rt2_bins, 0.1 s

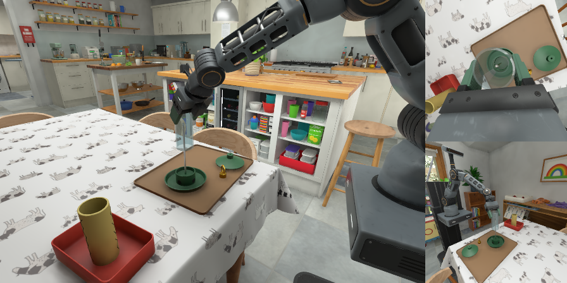R 660 57 246, 58 -24 -77, -39 -92 -1, 57. Camera 290 600 444, 41 -82 -40, -89 -45 1

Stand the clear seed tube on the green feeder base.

0 128 128 113 128 128 128 126
